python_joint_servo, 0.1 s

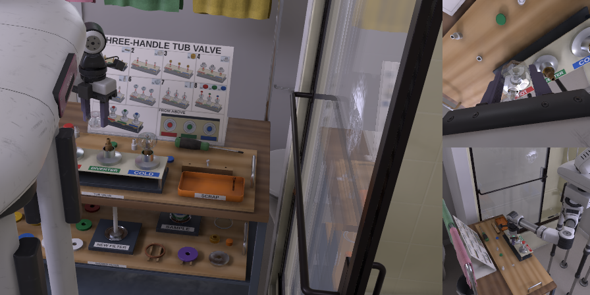R joints -37 101 88 115 78 88 -46, 651 -157 991, -1 0 -100, -53 -85 0, 46. Torso joints 671. Base. Camera -644 -339 1700, 85 -10 -52, -8 -99 7
arm.servo_j([-0.653, 1.770, 1.530, 2.006, 1.365, 1.529, -0.798])
arm.gripper.move(0.046)
torso.move(0.671)
base.move(0.000, 0.000, 0.000)

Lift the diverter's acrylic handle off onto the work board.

arm.servo_j([-0.666, 1.730, 1.592, 1.939, 1.427, 1.500, -0.712])
arm.gripper.move(0.042)
